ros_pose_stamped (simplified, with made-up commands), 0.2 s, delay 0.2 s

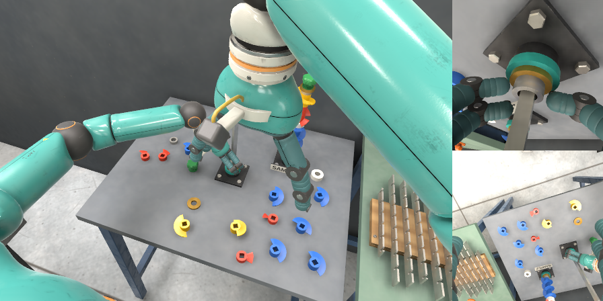R 354 -113 470, 0 0 -100, 0 100 0, 126, tips 0 -75 146, 12 74 147, -12 74 147. L 685 87 46, 32 -42 -85, 57 80 -18, 30, tips 0 25 129, 12 -23 132, -12 -20 130. Base. Camera 131 -217 763, 59 36 -72, 55 -83 3
right_pose: {position: {x: 0.3544, y: -0.1133, z: 0.4704}, orientation: {x: 0.001, y: 1.000, z: 0.001, w: 0.000}}
right_gripper: {position: 0.1261}
right_thumb: {thumb_x: 0.0000, thumb_y: -0.0749, thumb_z: 0.1456}
right_index: {index_x: 0.0115, index_y: 0.0736, index_z: 0.1467}
right_middle: {middle_x: -0.0115, middle_y: 0.0736, middle_z: 0.1467}
left_pose: {position: {x: 0.6845, y: 0.0871, z: 0.0460}, orientation: {x: 0.272, y: 0.922, z: -0.165, w: 0.221}}
left_gripper: {position: 0.0301}
left_thumb: {thumb_x: 0.0000, thumb_y: 0.0253, thumb_z: 0.1295}
left_index: {index_x: 0.0115, index_y: -0.0235, index_z: 0.1316}
left_middle: {middle_x: -0.0115, middle_y: -0.0204, middle_z: 0.1299}
base: {forward: 0.0000, left: 0.0000, turn_left: 0.000}

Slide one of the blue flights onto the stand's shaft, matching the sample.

right_pose: {position: {x: 0.3585, y: -0.1140, z: 0.4664}, orientation: {x: 0.005, y: 1.000, z: 0.002, w: 0.004}}
right_thumb: {thumb_x: 0.0000, thumb_y: -0.0729, thumb_z: 0.1456}
right_index: {index_x: 0.0115, index_y: 0.0716, index_z: 0.1468}
right_middle: {middle_x: -0.0115, middle_y: 0.0716, middle_z: 0.1468}
left_pose: {position: {x: 0.6833, y: 0.0877, z: 0.0485}, orientation: {x: 0.272, y: 0.922, z: -0.165, w: 0.221}}
left_gripper: {position: 0.0328}
left_thumb: {thumb_x: 0.0000, thumb_y: 0.0251, thumb_z: 0.1296}
left_index: {index_x: 0.0115, index_y: -0.0242, index_z: 0.1306}
left_middle: {middle_x: -0.0115, middle_y: -0.0236, middle_z: 0.1305}
